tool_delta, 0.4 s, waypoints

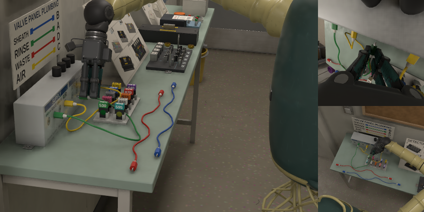R -177 556 1430, -7 90 -44, 15 45 88, 14. Camera 628, 2 38 92, 100 -4 0

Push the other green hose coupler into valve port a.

R510499499500500500486
